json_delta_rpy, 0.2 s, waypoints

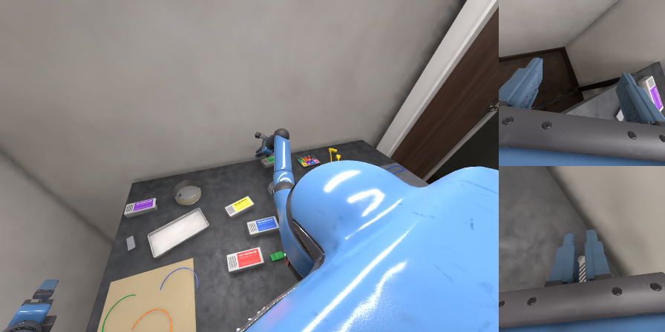R 600 -675 90, 61 3 -79, 51 -78 36, 14. L 549 263 130, 81 8 -58, 40 -79 45, 94. Base. Head -46 41. Camera 89 -61 694, 52 -54 -66, -72 -69 0

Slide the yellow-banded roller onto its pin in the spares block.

{"right": {"position": {"x": 30.3, "y": 52.8, "z": 2.0}, "rotation": {"roll": -4.5, "pitch": 4.8, "yaw": 12.6}}, "left": {"position": {"x": -0.1, "y": 0.1, "z": 0.0}}, "head": {"pan": 0.1, "tilt": 0.0}}
